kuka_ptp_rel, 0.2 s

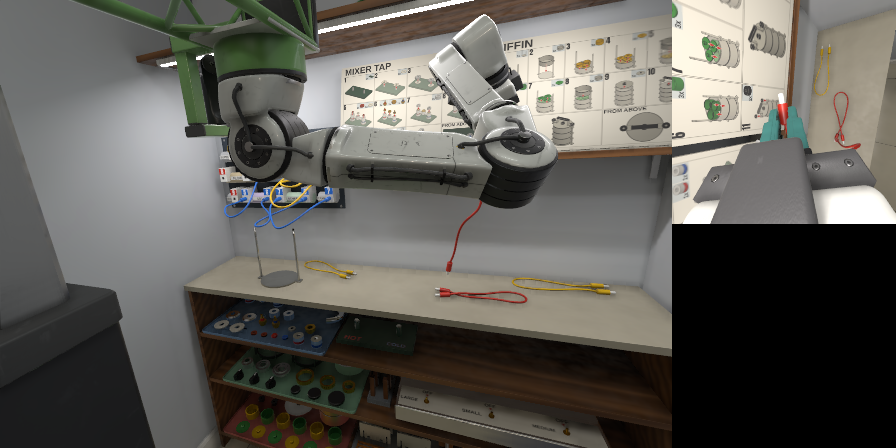R joints 88 78 -55 118 56 -99 95, 755 -424 495, 58 -41 -71, -81 -23 -53, 13. Torso joints 459. Base. Camera -137 -285 476, 90 35 -26, 34 -94 -7

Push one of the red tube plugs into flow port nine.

GRIP(0.0)
